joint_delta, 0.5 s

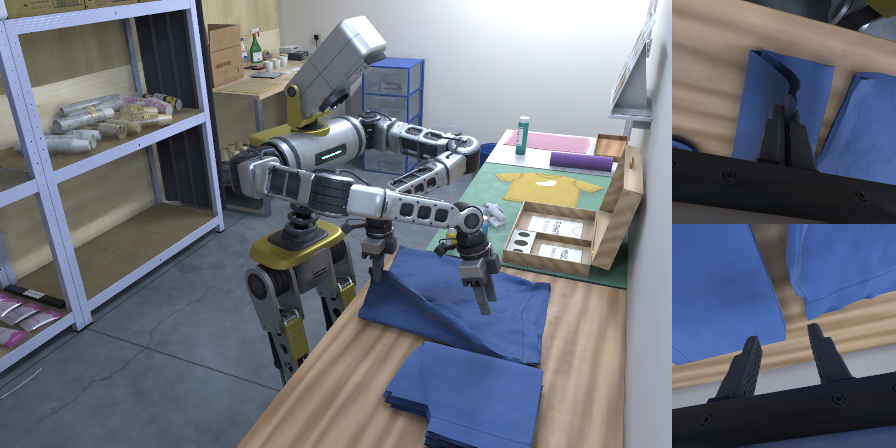R joints 97 9 -112 65 -86 60 -138, 595 -21 178, 30 9 -95, -26 97 1, 46. L joints 86 13 -106 120 78 -78 126, 271 -4 118, 0 0 -100, -28 96 -1, 3. Torso joints 465. Base. Camera 1065 -1020 893, -61 66 -44, 74 67 -3

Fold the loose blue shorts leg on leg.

R479456494456488482496500 L506541492542492501502497 B500500500
